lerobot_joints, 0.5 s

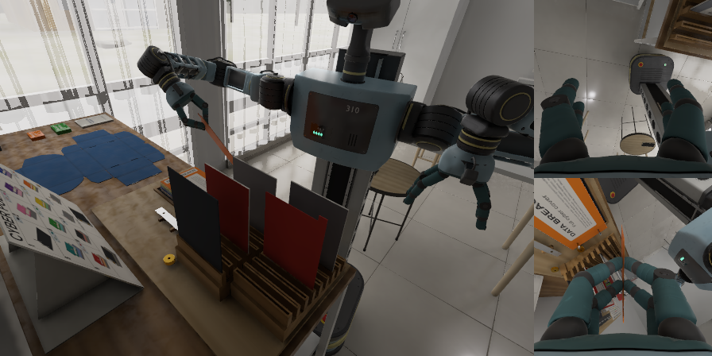R joints 92 108 -76 113 -37 100 51, 290 -346 252, -8 72 -69, -80 36 47, 0, tips 18 -5 130, 19 6 130, -19 5 130, -19 -6 130. L joints 128 91 -95 141 -63 111 -36, 273 298 234, 0 0 -100, 0 -100 0, 112, tips 19 66 131, 19 -66 131, -19 -66 131, -19 66 131. Torso joints 633. Base. Camera 854 209 576, -72 -42 -55, -53 85 5
{"right_j1.pos": 91.8, "right_j2.pos": 108.1, "right_j3.pos": -76.3, "right_j4.pos": 112.9, "right_j5.pos": -36.8, "right_j6.pos": 100.4, "right_j7.pos": 50.8, "right_grip.pos": 0, "right_thumb_x.pos": 18.5, "right_thumb_y.pos": -4.9, "right_thumb_z.pos": 130.2, "right_index_x.pos": 18.6, "right_index_y.pos": 5.9, "right_index_z.pos": 130.3, "right_middle_x.pos": -18.6, "right_middle_y.pos": 5.5, "right_middle_z.pos": 130.4, "right_ring_x.pos": -18.6, "right_ring_y.pos": -5.5, "right_ring_z.pos": 129.9, "left_j1.pos": 128.4, "left_j2.pos": 91.3, "left_j3.pos": -95.0, "left_j4.pos": 140.6, "left_j5.pos": -63.4, "left_j6.pos": 111.1, "left_j7.pos": -35.5, "left_grip.pos": 100, "left_thumb_x.pos": 18.6, "left_thumb_y.pos": 66.1, "left_thumb_z.pos": 131.0, "left_index_x.pos": 18.6, "left_index_y.pos": -66.1, "left_index_z.pos": 131.0, "left_middle_x.pos": -18.6, "left_middle_y.pos": -66.1, "left_middle_z.pos": 131.0, "left_ring_x.pos": -18.6, "left_ring_y.pos": 66.1, "left_ring_z.pos": 131.0, "t1.pos": 632.8, "forward.pos": 0.0, "left.pos": 0.0, "turn_left.pos": 0.0}

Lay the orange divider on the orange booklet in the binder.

{"right_j1.pos": 84.4, "right_j2.pos": 107.0, "right_j3.pos": -86.6, "right_j4.pos": 100.7, "right_j5.pos": -27.9, "right_j6.pos": 98.7, "right_j7.pos": 51.0, "right_grip.pos": 0, "right_thumb_x.pos": 18.5, "right_thumb_y.pos": 17.0, "right_thumb_z.pos": 116.0, "right_index_x.pos": 18.6, "right_index_y.pos": -26.4, "right_index_z.pos": 105.9, "right_middle_x.pos": -18.6, "right_middle_y.pos": -27.5, "right_middle_z.pos": 105.9, "right_ring_x.pos": -18.6, "right_ring_y.pos": 25.4, "right_ring_z.pos": 106.8, "left_j1.pos": 128.4, "left_j2.pos": 91.2, "left_j3.pos": -95.0, "left_j4.pos": 140.6, "left_j5.pos": -63.4, "left_j6.pos": 111.1, "left_j7.pos": -35.5, "left_grip.pos": 100, "left_thumb_x.pos": 18.6, "left_thumb_y.pos": 66.1, "left_thumb_z.pos": 131.0, "left_index_x.pos": 18.6, "left_index_y.pos": -66.1, "left_index_z.pos": 131.0, "left_middle_x.pos": -18.6, "left_middle_y.pos": -66.1, "left_middle_z.pos": 131.0, "left_ring_x.pos": -18.6, "left_ring_y.pos": 66.1, "left_ring_z.pos": 131.0, "t1.pos": 632.8, "forward.pos": 0.2, "left.pos": 0.1, "turn_left.pos": 0.0}
